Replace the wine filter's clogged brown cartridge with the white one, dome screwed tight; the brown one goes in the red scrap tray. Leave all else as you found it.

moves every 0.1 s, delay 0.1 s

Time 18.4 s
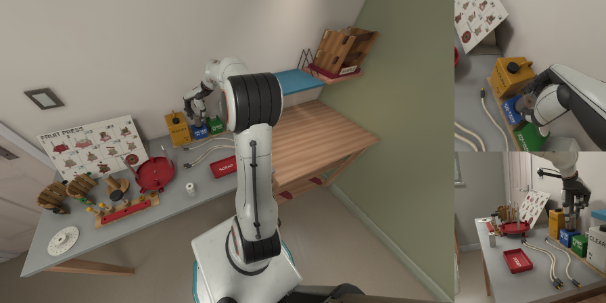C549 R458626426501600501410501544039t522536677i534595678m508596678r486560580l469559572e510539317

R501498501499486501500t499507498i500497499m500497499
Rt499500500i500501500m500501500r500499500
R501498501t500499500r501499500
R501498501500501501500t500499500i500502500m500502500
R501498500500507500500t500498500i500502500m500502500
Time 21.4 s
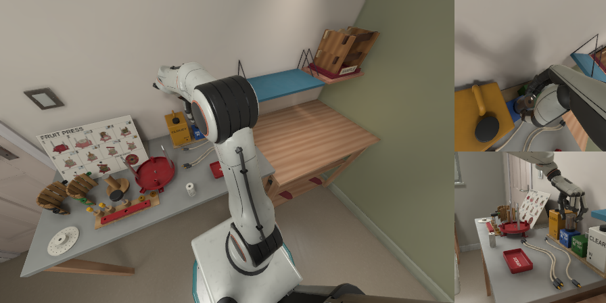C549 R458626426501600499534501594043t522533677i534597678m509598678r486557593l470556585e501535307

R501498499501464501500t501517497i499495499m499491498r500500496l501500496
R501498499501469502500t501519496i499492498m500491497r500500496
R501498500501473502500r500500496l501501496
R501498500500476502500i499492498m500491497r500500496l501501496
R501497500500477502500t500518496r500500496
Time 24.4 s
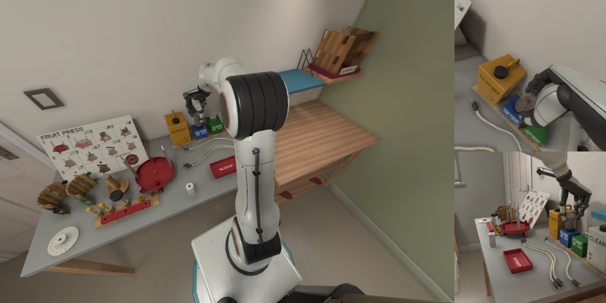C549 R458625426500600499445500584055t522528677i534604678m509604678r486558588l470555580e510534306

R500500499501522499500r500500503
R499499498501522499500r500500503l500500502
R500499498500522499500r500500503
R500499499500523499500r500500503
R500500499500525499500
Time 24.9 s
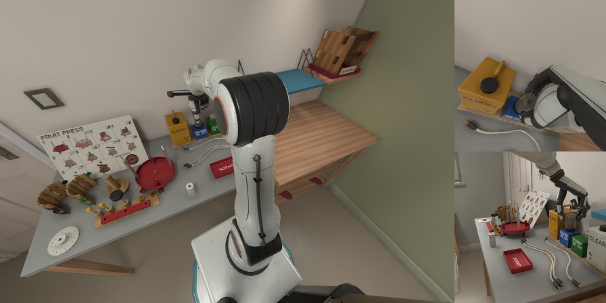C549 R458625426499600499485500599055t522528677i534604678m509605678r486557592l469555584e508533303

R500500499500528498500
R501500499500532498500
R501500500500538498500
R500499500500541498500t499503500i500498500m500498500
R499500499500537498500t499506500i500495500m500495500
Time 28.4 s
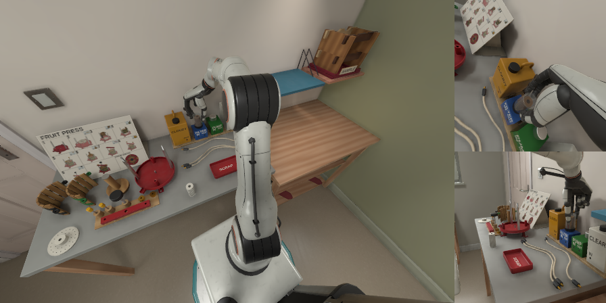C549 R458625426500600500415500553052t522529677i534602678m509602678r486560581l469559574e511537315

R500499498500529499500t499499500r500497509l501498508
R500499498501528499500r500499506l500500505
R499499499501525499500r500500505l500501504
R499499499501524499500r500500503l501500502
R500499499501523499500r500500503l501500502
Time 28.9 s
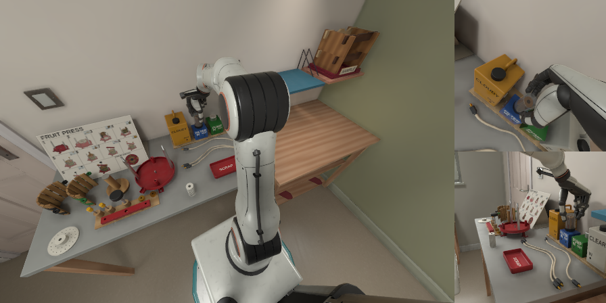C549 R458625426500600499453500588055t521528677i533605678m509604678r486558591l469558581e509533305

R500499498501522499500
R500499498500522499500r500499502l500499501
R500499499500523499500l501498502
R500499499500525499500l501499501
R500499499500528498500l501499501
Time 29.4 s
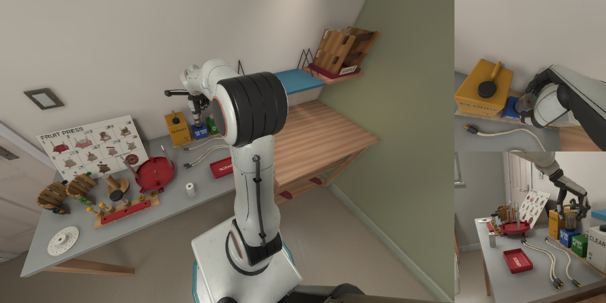C549 R458625426499600499495501600055t521528677i533605678m509604678r486557594l470556584e507533303

R500500499500532498500
R500500500500537498500
R500499500500541498500t500504500i500497500m500497500
R500499499500537498500t500507500i500494500m500494500
R500500499500528498500
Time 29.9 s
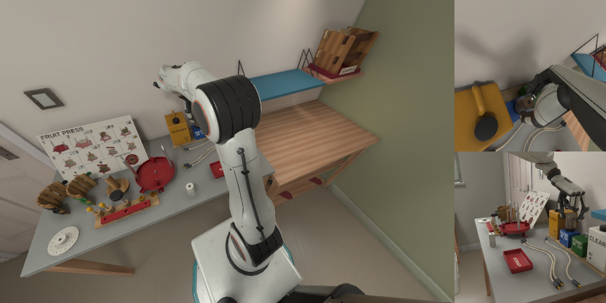C549 R458625426499600500559500581049t521532677i533602678m509601678r486557594l470555585e497538310

R500500499500516499500t500506500i500494500m500494500
R500500499499506499500t500501500i500494500m500494500
Rt500501499i500494499m500499499
Rt501506498i500498499m500497498
R500499499500498500500t501513497i499496499m499495498r500501497l500501497
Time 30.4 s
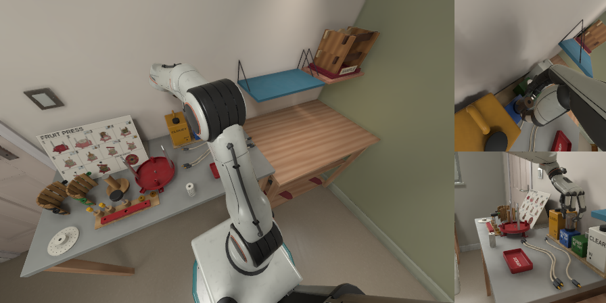C549 R458625426500600500571500571041t521534677i534596678m509598678r486557594l470555585e494541314

R501499499500489500500t502519496i499493498m499492498r500500496l501500496
R501499499500478500500t502520496i499491498m499491497r500500496l501501496
R502499499500467501500t501519496m500491497r500500496l501501496
R502499500500458501500r500500496
R502499500500458501500r500501496l500501497
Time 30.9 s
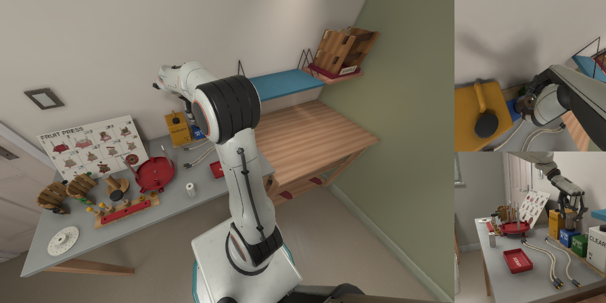C549 R458625426501600499529501596039t522536677i534596678m509596678r486557588l470557579e502535306

R502499499501466502500r500501496l500501497
R502498499501470502500
R501498500500474501500r500501496l500501497
R501499500500476501500
R502499500501478502500r499501497l500501497
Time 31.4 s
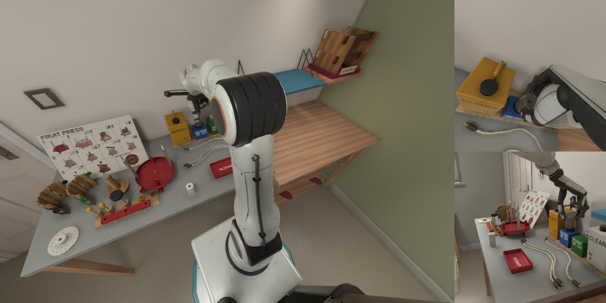C549 R458625426502600499473501596039t522536677i534596678m509596678r486558582l469558574e508533303

R502498500500478502500
R501498501500478501500t500519495r499502498
R501498501500476501500
R501498501500476502500
R501498501500474502500
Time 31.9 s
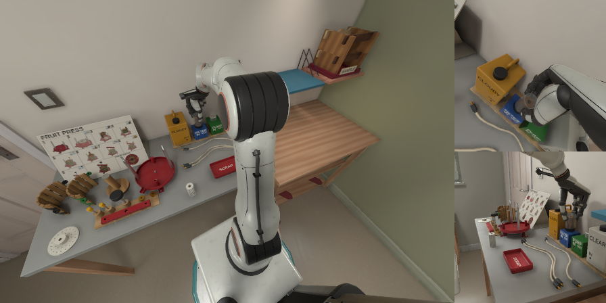C549 R458625426501600500434501576039t522536677i534595678m509596678r485560580l469559572e510534308

R501498501500472501500
R501498501500470501500
R501497501500473502500
R501498501499478502500t499516496i499494498m500494498r500501499
R501498501499488501500t499506499i500497499m500498499
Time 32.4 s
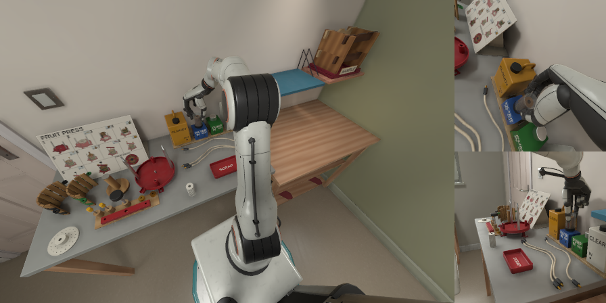C549 R458625426500600500406500535039t522536677i534595678m509596678r486560580l469559572e510540320

Rt500499500i500501500m500501500r500499500
Rt500499500i500501500m500501500r500499500
R501498500500502500500t499498500i500502500m500502500
R501498500500509500500t499498500i500502500m500502500
R500499499500517500500t499495500i500505500m500505500r500500501l500499501
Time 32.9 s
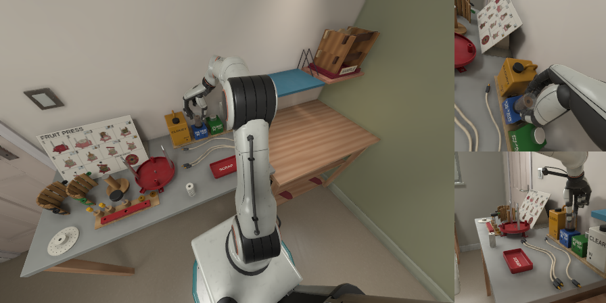C549 R458625426500600500407500537044t522533677i534598678m509598678r486559580l469559572e510540319

R500499499500524500500t500495500i499506500m500506500r500499502l501498505
R500499499501528500500t500496500r500498508l500498504
R500499498501529500500t500499500l501498508
R500499498501528499500l501499505
R500499499501525499500r500500503l501500504
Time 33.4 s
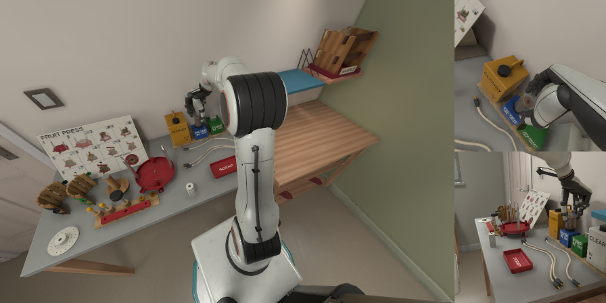C549 R458625426500600499437500578055t522528677i533604678m509604678r486557588l469556580e510534308

R500499499501524499500r500500503l500500502
R500499498500523499500r500500503l500500503
R499499498500522499500r500500503
R500499499501522499500r500500503l501500502
R500499499501523499500
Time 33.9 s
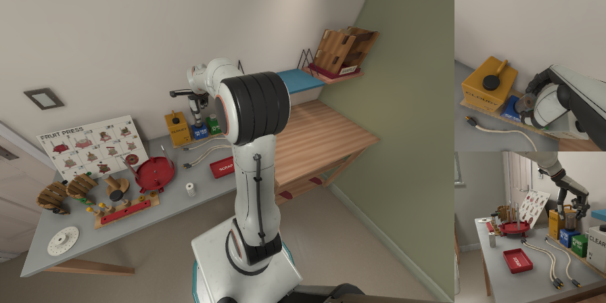C549 R458625426499600499477500597055t522528677i533604678m509604678r486557592l469556584e508533303

R500499499500525499500
R500499499500528498500r500500501
R500500500500532498500
R500500500500538498500
R501499500500541498500t500503500i500498500m500498500
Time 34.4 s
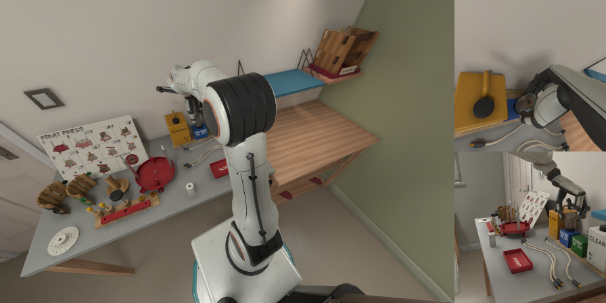C549 R458625426499600500534501594055t522528677i533604678m509604678r486557594l470556584e502535306

R500499499500537498500t500506500i500495500m500495500
R500500499500529499500
R500500499499516499500t499505500i500495500m500495500
R501500499499505499500t499505500i500495500m500495500
Rt500500499i500495500m500495500
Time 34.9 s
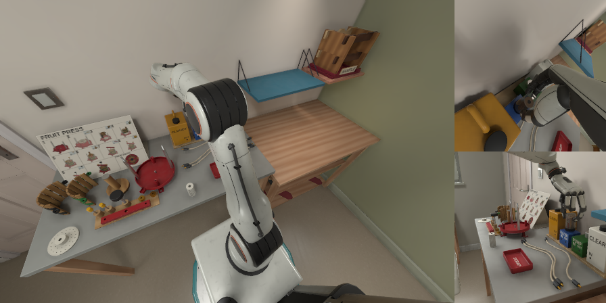C549 R458625426499600500571500571042t521535677i533598678m509598678r486557594l470556584e494540313

Rt500501499i501500500m500499500
Rt500508498i500498499m500498499r500500499l500500499
Rt501515497i499495499m500495498r500500496l500500496
Rt501520496i499492498m500492497l501500496
R501498498t501518496r500500496l501501496
Ri499492498r500500496l501501496
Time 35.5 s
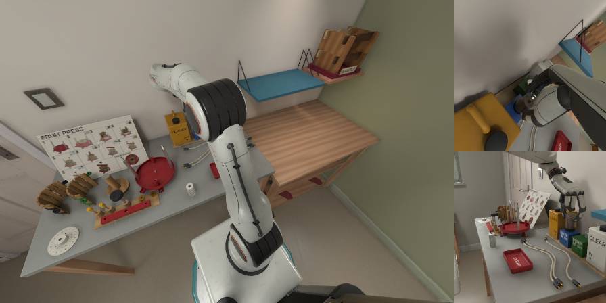C549 R458625426500600500571500571039t522537676i534596678m509597678r486557590l470556581e494540314

Rr500500496
Rr500501496l500501497
Rr500501496l500501497
R502498499500495500500t502524494i498488497m499488496r500501496l500501497
R502498499500484500500t502528492i498486496m499486495r499501496l500501497
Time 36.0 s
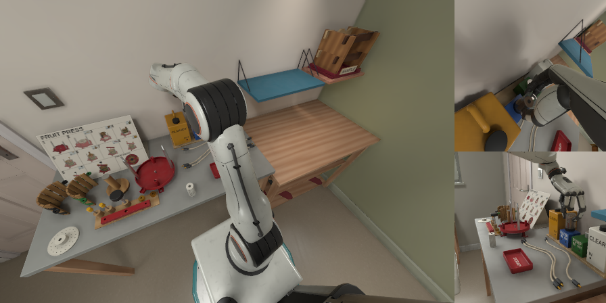C549 R458625426500600500568500573039t522537676i534597678m509597678r486558583l470558575e495540313

R502498500500471500500t501529492i498485496m499485495
R502498500500461501500r499502498l500501498
R502498499500458501500t501530491m500486495
R502498499501462501500
R502498499501467502500r500502499
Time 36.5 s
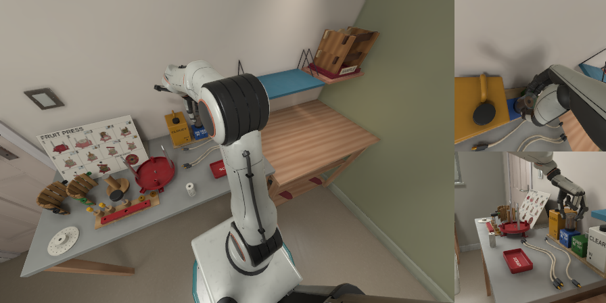C549 R458625426501600499515501599038t522537676i534596678m508596678r486560580l469559572e505534304

R502498500501473502500
R502498500501475501500
R502498500501477501500
R502498500500477502500
R502498500500477502500
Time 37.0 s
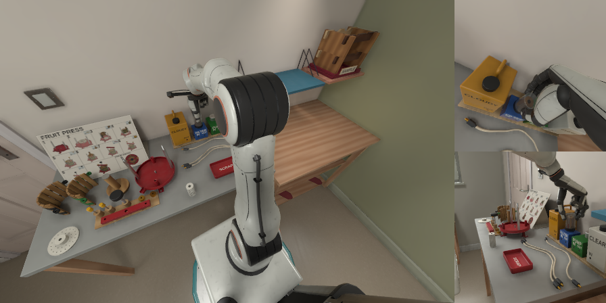C549 R458625426501600500465501594038t522537676i534596678m509596678r486561580l469559572e509533304

R502498500500477501500
R501498500500477501500
R501497501500476502500
R501497501500473502500
R501497500500470501500
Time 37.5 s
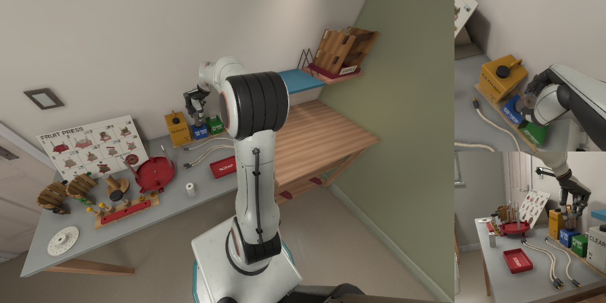C549 R458625426501600500428501569038t522537676i534596678m509596678r486561580l469559572e510536311

R501497500500471501500
R501496501500475502500
R501496500500482501500
R501494500
R501493499
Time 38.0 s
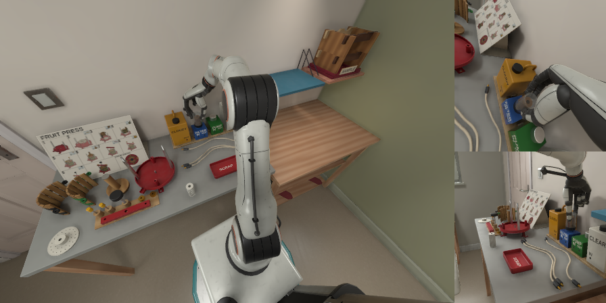C549 R458624426501600501405500532038t522537676i534596678m509597678r486561580l469559572e510540320

R501496499499500501500
hold
R500499500
hold
R500496499t501528492
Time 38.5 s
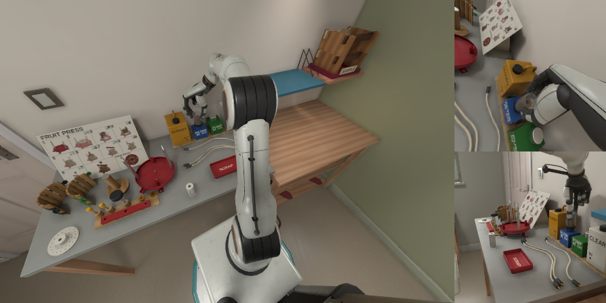C549 R458622426500600500405500531038t522537676i534596678m509597678r486561580l469559572e510541321

R500493499
R500486499t501526493i498487497m500487496
R501478499
R501471499
R500465498
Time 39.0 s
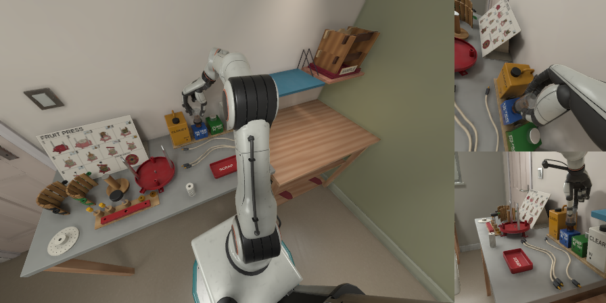C549 R458615426500600500405500531038t521537676i534596678m509597678r486561580l469559572e511540319

R499467493t501525493m500488495
R498474484i498488497
R497483473
R495492463500501500500
R494499456500503500500
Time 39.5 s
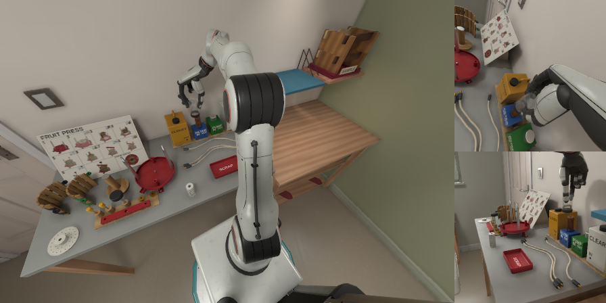C549 R457602417500600500405500532038t521537676i534596678m509597678r486561580l469559572e512534308

R493504454500505500500
R495511458499506499500
R495522464499507499500
R497533472499507500500
R498541478499507500500
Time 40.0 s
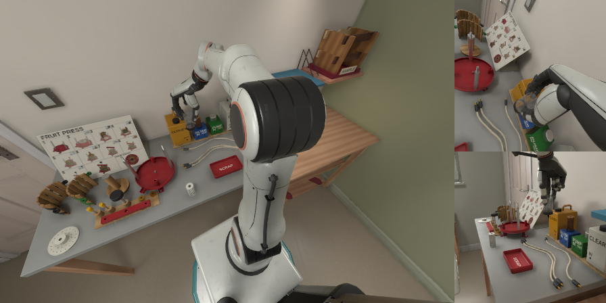C549 R454609396500600500409500542038t521537676i534596678m509597678r486561580l469559572e516529288

R499544483500507500500
R498542487500505500500t502524494
R499538491500503500500
R500534495500502500500
R501529498
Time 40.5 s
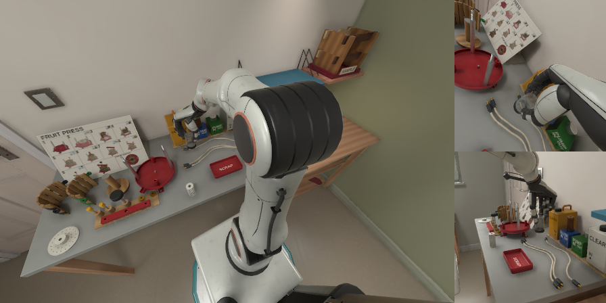C549 R453633388500600499414501551038t521537677i534596678m509597677r486561580l469559572e515529287

R501525499
R501519500
R501513499
R500506500
Rt503525493m499488496
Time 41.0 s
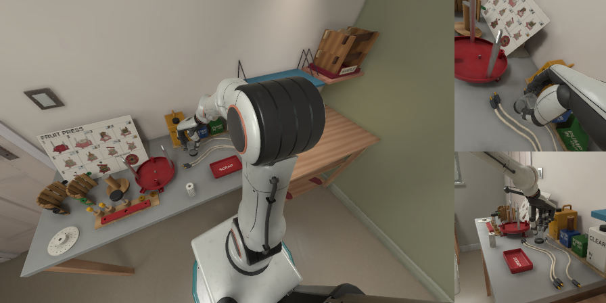C549 R453644388500600499414501551038t521537677i534596678m509597677r486561580l469559572e514529291

hold
hold
hold
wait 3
R500500500
R500502500
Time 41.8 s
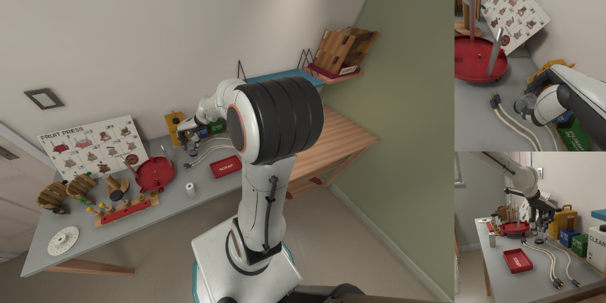C549 R452644388500600500414501551038t521537676i534596678m508597677r486561580l469559572e514529291

R501504500
R501505499
R501505499
R500505500
R500505500
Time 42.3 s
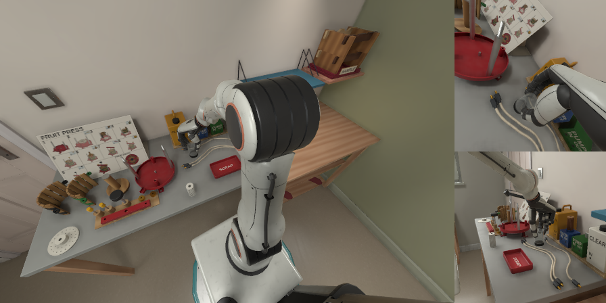C549 R452647389500600500414500551038t521537676i534596678m508597677r486561580l469559572e513530293

R501499499
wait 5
Rt501512497i499493498m500494498
Rt500501500i500499500m500499500
Rt500499500i500501500m500501500
Rt500499500i500502500m500502500
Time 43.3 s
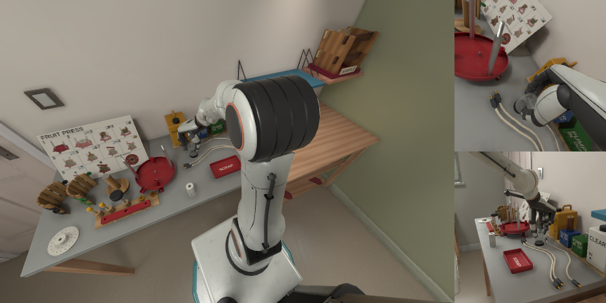C549 R453647388500600500414501551040t521536677i534597678m508597678r486561580l469559572e513530292

R500498499t500499500i500502500m500502500
R500496499t500498500i500503500m500503500
R501490500t500491500i500508500m500508500r500497504l501498504
R501482500t500492500r500495505l500498504
R501474500500502500500m500504500r500498508l501497508
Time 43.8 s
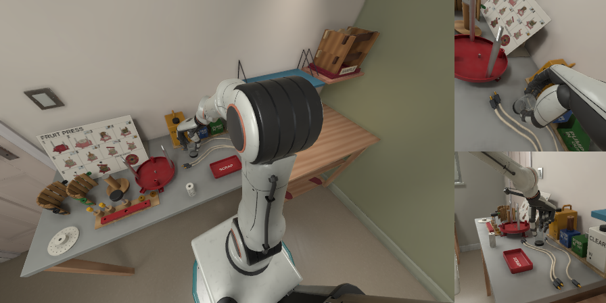C549 R453642388500600500414500551056t521528677i534605678m509606678r486558583l469558575e514529290

R501468501500503500500t500504500i500496500m500496500r500499511l501498510
R501465504500506500500
R501465506500510500500t500505500i500495500m500495500
R501466508500514500500t500505500i500499500m500499500r500500501l501500500
R502469511500517500500t501512498i499495499m500495499r500501497l500501497
